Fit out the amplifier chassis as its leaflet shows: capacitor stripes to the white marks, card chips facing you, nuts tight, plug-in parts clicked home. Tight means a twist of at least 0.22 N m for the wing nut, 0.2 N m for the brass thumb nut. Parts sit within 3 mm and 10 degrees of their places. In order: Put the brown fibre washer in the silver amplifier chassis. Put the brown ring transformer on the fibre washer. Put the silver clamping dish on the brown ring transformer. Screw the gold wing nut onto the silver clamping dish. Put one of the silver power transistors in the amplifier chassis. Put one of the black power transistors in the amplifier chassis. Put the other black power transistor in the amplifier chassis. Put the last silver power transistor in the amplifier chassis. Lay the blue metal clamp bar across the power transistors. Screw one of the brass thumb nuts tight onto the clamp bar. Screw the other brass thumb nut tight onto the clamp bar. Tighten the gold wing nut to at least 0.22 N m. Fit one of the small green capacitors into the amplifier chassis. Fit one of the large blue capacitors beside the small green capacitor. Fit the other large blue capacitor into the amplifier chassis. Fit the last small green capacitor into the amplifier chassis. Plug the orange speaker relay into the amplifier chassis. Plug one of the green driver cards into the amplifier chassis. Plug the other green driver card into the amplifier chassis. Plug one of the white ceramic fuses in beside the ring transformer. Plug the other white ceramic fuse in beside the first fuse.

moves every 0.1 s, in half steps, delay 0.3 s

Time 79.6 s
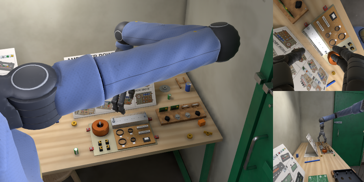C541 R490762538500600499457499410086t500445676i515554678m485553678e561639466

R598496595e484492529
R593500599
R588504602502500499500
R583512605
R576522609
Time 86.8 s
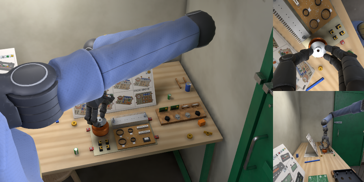C541 R454774520500600500457500410033t500472676i515528678m485528678e546641489

R499506498
R499508498
R499506498
hold
R499500498
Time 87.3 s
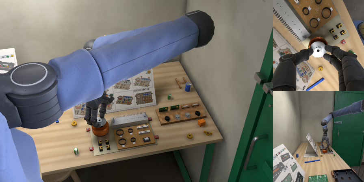C541 R454776520500600500457500410033t500472676i515528678m485528678e546641490

hold
hold
R499504498
R499512498
R497518499
R497516499500500500500
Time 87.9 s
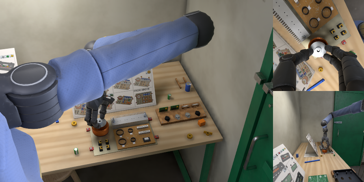C541 R454777520500600500457500410033t500472676i515528678m485528678e545642490

hold
R499500498
hold
hold
R499502498500502500500t500508497i500492498m500494498
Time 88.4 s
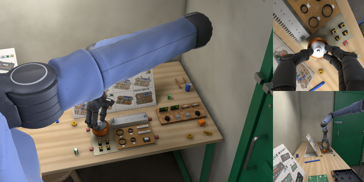C541 R454780520500600500456500410033t500473676i515528678m485527678e545643491

Rt500500499i500499499m500500499
Rt500492500i500506500m500507500
R499498498t500490500i500508500m500509500
R498484496t500489501i500509501m500510501
R504470495i500508501m500508501
R528464496502498499500t500498500i500503500m500503500
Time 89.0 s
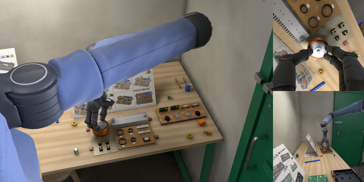C541 R454781520500600499456500410042t500467676i515532678m485531677e544643491

R558466493504496498500i500500499m500500501
R589476492504494498500t500501500i500499500m500499500
R612486491505494497500i500499500m500499500
R623494492505496497500
R626498492507496496500
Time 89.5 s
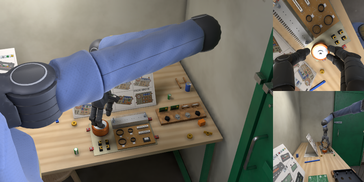C541 R465774520501600501458502409053t500462676i515537678m485537678e554641478

R626500492507494496500
R624502493507494496500e545504375
R624502493507494496500e539510380
R625504491507494496500
R627506490507496496500
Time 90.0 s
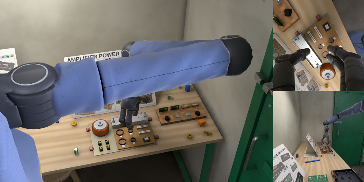C541 R498774519503600507463507407052t500462676i515537678m485537678e569642447

R626506492508496498500
R626506492508494498500e512506409
R626504492507494496500e509508417
R624506493507496496500e506508428
R624508493507496496500e506504435
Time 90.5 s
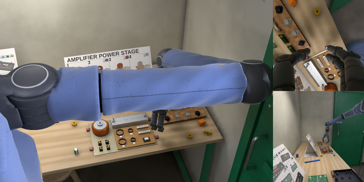C541 R532776517504599513468513406052t500462676i515537678m485537678e575643420

R623510492508494498500e503500443
R618512490508494498500e502500453
R604510493507496496500e500500475
R584512495507498496500e499504487
R555516500
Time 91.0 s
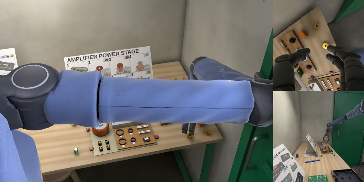C541 R565779516504598518473519406052t500462676i515537678m485537678e575644403

R530518497
R511510499502498499500
hold
hold
hold
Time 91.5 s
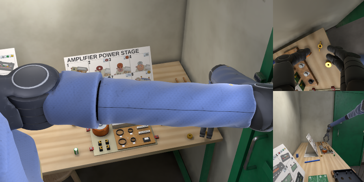C541 R579784516505598521475522406052t500462676i515537678m485537678e575644401

hold
R504500500499504498500t500504500i500496500m500496500
R510504501499508498500t500511500i500488500m500488500
R505508502t500508500i500492500m500492500
R500510500t500503499i500497499m500497499
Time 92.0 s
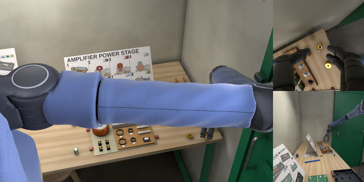C541 R579784516506597522474522406051t500463676i515536678m485536678e575644402

R497512499t500502500i500497500m500497500
R499512498t500502500i500498500m500497500
R499512498t500507499i500494499m500494499
R499514498t500502500i500498500m500498500
R499512498t500502500i500498500m500498500
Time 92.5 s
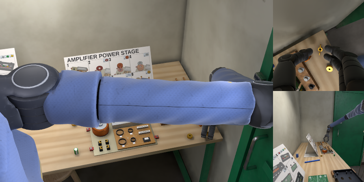C541 R580788516507598521472522407032t500472676i515527678m485526678e575644405

R499508498t500505499i500496499m500495499e500506512
R496504497t500501500i500499500m500499500e499508507
Rt500498501i500501501m500502501
hold
Ri500503502m500505502
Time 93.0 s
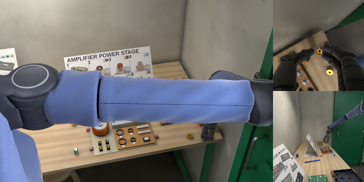C541 R580791516507598521472522407022t500477675i515522677m485521677e575645406

Rt500504500i500499501m500499501
R499500498500502500500i500497501m500497501
Rt500505500i500497501
Rt500504500i500496500m500496500
Rt500504500i500496500m500496500
Rt500505500i500496500m500496500
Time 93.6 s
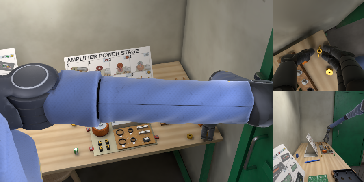C541 R580790516507598521471522407020t500478676i515520678m485520678e575645406

Ri500496501m500497501
Rt500504500i500497501m500497501
Rt500504500i500496500m500496500
Rt500504500i500495500m500495500
Rt500499500i500498500m500501500
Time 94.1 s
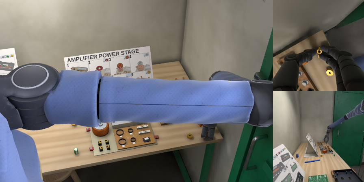C541 R580791516507598521471522407007t500484676i515514678m485514678e575645406

Rt500503498i500498499m500498499
R497498499t500505497i500498498m500497498
Rt500506498
Ri500498499
R496496497t500504499m500497499
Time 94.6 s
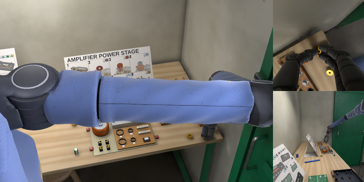C541 R580791516507598521471522407003t500486676i515511678m485512678e575645406

R492486498
R481474499500498500500t500503499i500497499
R457468501500492500500
R432470501500486500500e500500500
R405474502500480500500e500500504
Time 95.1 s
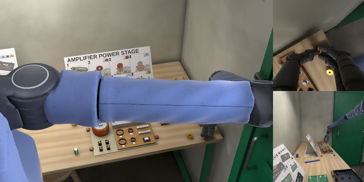C541 R579789516507598521471522407001t500488676i515512677m485511677e575645405

R388474504500476500500e500502512
R378476503500474500500e500496521
R374480503500474500500e499500528
R374480503498474501500e499498539
R372480504498474501500e500496546
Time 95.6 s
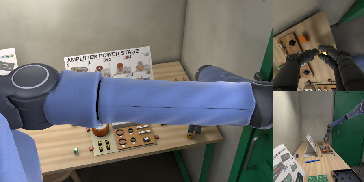C541 R557782517504597522486522404001t500488676i515511677m485511677e575644405

R372482504499474503500e497496552
R374484503501474502500e494498556
R372482504501474502500e491496567
R371482502498474501500e491498576
R373482501498474501500e487500580
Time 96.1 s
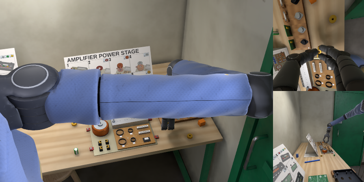C541 R525778518499597522509522403001t500488676i515511677m485511677e575644417

R374482503498474501500
R374484503498474501500
R372484504501474502500
R374484503501474502500
R380486502500474500500
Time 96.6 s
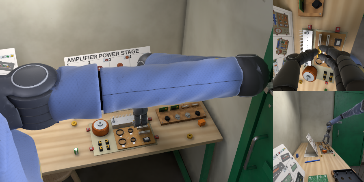C541 R491774519494598521532522408001t500488676i515511677m485511677e571643440

R395486503498478501500e462494596
R412490502498482501500e465492581
R441500500501488502500e475496550
R468512495500492500500
R488508495
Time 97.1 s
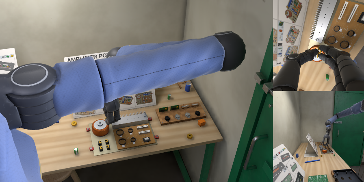C541 R461772520489598519551522417001t500488676i515511677m485511677e560641467

hold
hold
R497496499
hold
R498498496501500502500
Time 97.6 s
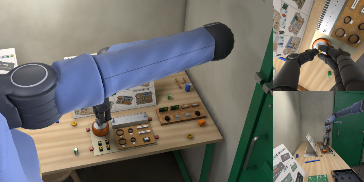C541 R455773520488598518555522419001t500488676i515511677m485511677e558642472

R499502494
R499506494
R498508496
R499508498
R499506498
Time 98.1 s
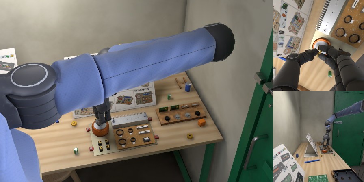C541 R455774520487597518554522419001t500488676i515511677m485511677e558642471

R498502496
hold
R497500499
hold
R497498499500506500500
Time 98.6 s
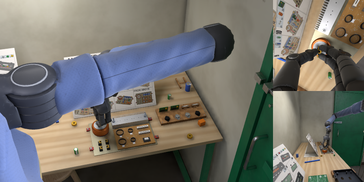C541 R455776520487597518555522419001t500488676i515512678m485512677e558643471

R496498497500532500500m500496499
R495498498500560500500
R495498498500574500500
R496498500500576500500
R496498500500574500500
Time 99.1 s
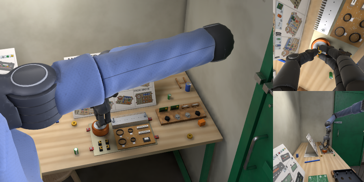C541 R455776520490597520542522412001t500488676i515512678m485512678e556643474

R495498498502574499500
R493498499502576499500
R494498501500576500500
R495496503499578498500
R495496503499578498500e449494560
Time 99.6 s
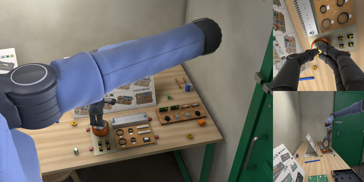C541 R455776519504597522478522405001t500488676i515511677m485512678e547645488

R495498503499580498500t500504499i500496499m500495498
R496498502500584500500t500505498i500496499m500494498e458490544
R498496501500568500500t500505498i500495499
R498496501501536497500t500506497i500495498m500493497
Rt500507497i500494498m500492497
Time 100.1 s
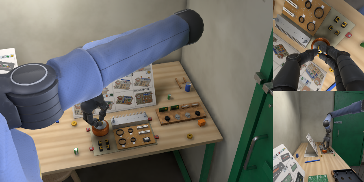C541 R454776520516598513422521441000t500489676i515510677m485512678e535644501

Rm500491497
R500498500500500500500m500492497
hold
hold
R498498501500498500500t500503499i500497499m500496499
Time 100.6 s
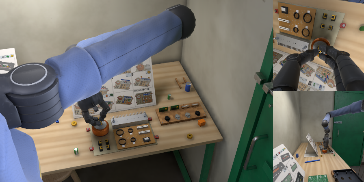C541 R454776520520598509411522461000t500489675i515510677m485512678e533643504

Rt500499500i500499500m500499500
Rt500498500i500502500m500502500
R499498498501500502500t500497500i500503500m500503500
R497502486497500511500t500496500i500504500m500504500
R494506473491500521500t500491501i500510500m500508500
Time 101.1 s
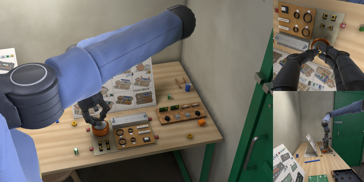C541 R454776520519598509411521460000t500489675i515510678m485512678e533643504

R492504465491496521500t500481501i500517500m500515500
R486502462492490518500t500481500i500516500m500514500
R476496465493484516500t500484500
R471494472492482514500t500490499
R464494484494482510500t500497499
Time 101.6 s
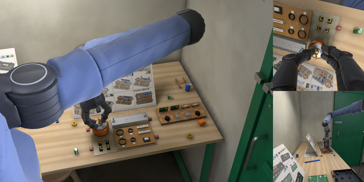C541 R453777515508600504410509457029t500472677i515523678m485524678e542644494

R460496494497482504500t500502499
R463496511501480502500t500507500
R469498531501478502500t500511500
R479498548502476504500t500513500
R484498562503472505500t500514500e496492502
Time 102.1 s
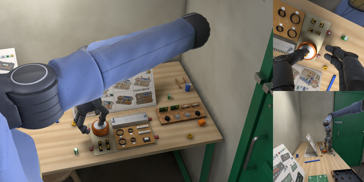C541 R446777509501600500417500444053t500455676i515531678m485530678e541645495

R493500566504468507500t500513499
R494502506500500500500t500506500i500503501m500504500 B500500500
hold
Rt500497501i500503500
Rt500496501
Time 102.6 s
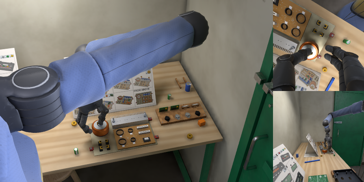C541 R451776512503600498422501438036t500472675i515531678m485530678e541644495

Rt500492502
Rt500490502
R505496497t500489502
R496496493504502503500t500487502
R489496488505506504500t500486502
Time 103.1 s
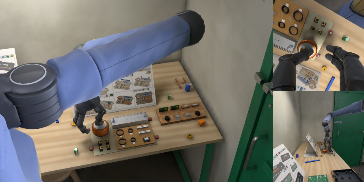C541 R447777512503600498420501440039t500473675i515534678m485534678e541645496

R487496493505502504500t500487502
R489496504501496502500t500490501
R489496517500492500500
R489496526500488500500
R498498529502488499500
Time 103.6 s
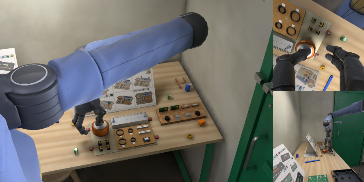C541 R445777510500600500420500440048t500463677i515534678m485534678e542645494

R505498529502488499500
R514500526502488499500
R521500522500486500500t500493501
R526498518500488500500
R528496510500488500500t500499501e521490477
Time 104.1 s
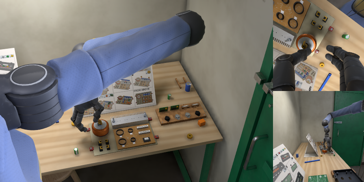C541 R444777516500600500426500433049t500462676i515534678m485534678e540645496

R530496502502488499500t500501501
R532496496502488499500t500503500
R530498488500490500500t500504499
R525498484500490500500t500505499
R514498488
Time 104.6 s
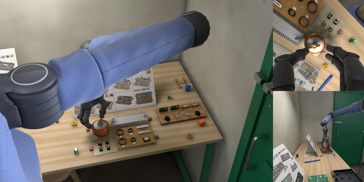C541 R451777520500600500434500425052t500459678i515534678m485534678e545643491

hold
hold
R499498498
hold
R497498504
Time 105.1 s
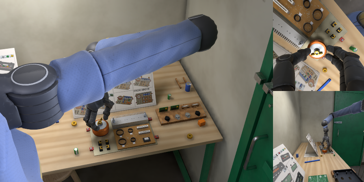C541 R455777518500600500439500421047t500464677i515534678m485534678e548643487

R493496516500502500500
R479498520
R460498518
R454498503
R467496486
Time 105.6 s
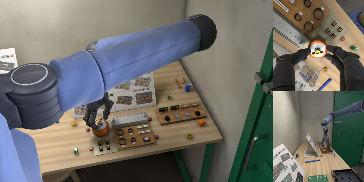C541 R455777520500600500438500422047t500464677i515534678m485534678e546643489

R493496479500498500500
R515496482500494500500
R530496484500490500500
R535498481500486500500
R531498474500484500500
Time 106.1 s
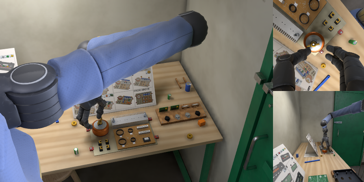C541 R448777519500600500439500421047t500464677i515534678m485534678e543644493

R524498464500484500500e526496465
R513498457500486500500e523496471
R501498456500486500500
R488498461500484500500
R476498470500484500500t500503499
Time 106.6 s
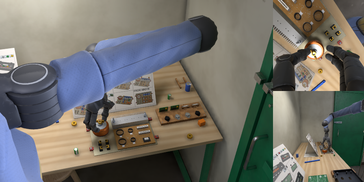C541 R456777513500600500450500414048t500463677i515534678m485534678e549643485

R468498479500484500500
R464498492500484500500
R465496508500484500500t500503500
R471496518500484500500
R481496528500484500500
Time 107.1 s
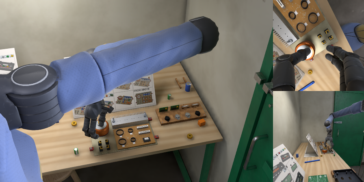C541 R451777506500600500464500407047t500464676i515534678m485534678e547645488

R491498534500484500500
R506498536500484500500t500498500e502492499
R520498532500484500500t500496500e509490488
R531496524500484500500t500495501
R538498511500484500500t500495501
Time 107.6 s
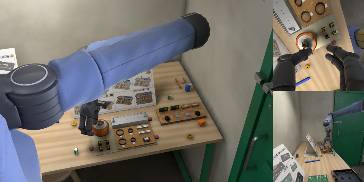C541 R447777512500600500476500403043t500469676i515534678m485534678e543644493

R541498500502484499500t500496501
R542498489502484499500
R537496475500484500500
R527496467500484500500
R515498460500484500500
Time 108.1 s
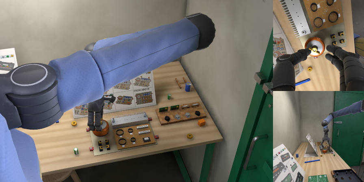C541 R456777516500600500491500400048t500463677i515534678m485534678e549643485

R500498459500486500500t500503499
R489498463499486498500
R477498471499484498500t500505499
R469498481500484500500
R465498494500484500500t500504500e481498528
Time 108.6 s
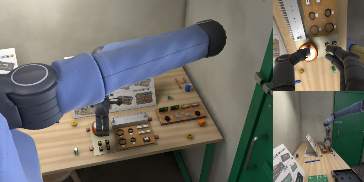C541 R461777508499600500505500400050t500461677i515534678m485534678e553644479

R465498508500484500500e475496534
R470496521500484500500
R480498529500484500500
R492498536500484500500t500498500
R504498537500482500500t500496500
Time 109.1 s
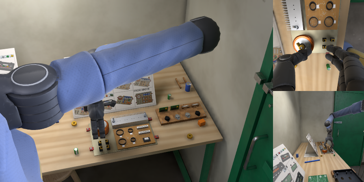C541 R453777506500600500519500402044t500468676i515534678m485534678e547643487

R519496535500484500500t500495501
R531496527500484500500t500495501
R538498516500484500500t500496501
R541498505502484499500
R541498491502486499500
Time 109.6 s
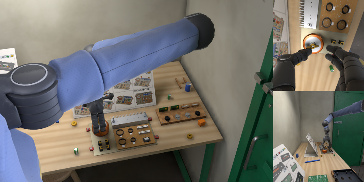C541 R454777516500600499533499406045t500466676i515534678m485534678e547643487

R534496479500486500500
R527498469500484500500t500502500
R515498465500484500500
R502498462500484500500t500504499
R490498465500484500500t500505499
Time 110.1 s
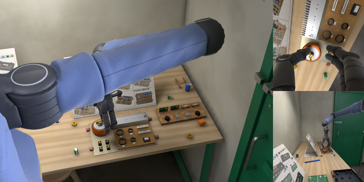C541 R465778514500600500548500412051t500461677i515534678m485534678e554643477

R476498470500484500500t500505499e493500508
R468498483500484500500t500504499e484494525
R464496497500484500500e479496532
R464496509500484500500e477500533
R468496520500484500500t500498500e478502530
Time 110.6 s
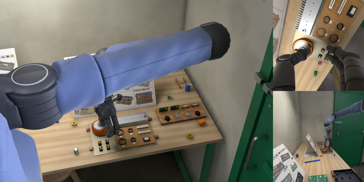C541 R463778507500600500559500419046t500466676i515534678m485534678e554643478

R476496531500484500500t500497501
R491500537500484500500t500496501
R503500539500484500500t500495501
R516496537500484500500t500495501
R526496531500486500500t500496501
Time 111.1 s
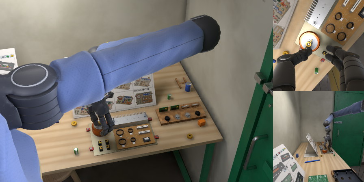C541 R456778512500600500570500429043t500468676i515534678m485534678e548642486

R532496521502488499500
R528498510502488499500
R523496501500490500500
R510496501500494500500t500502500
R492496507t500503499
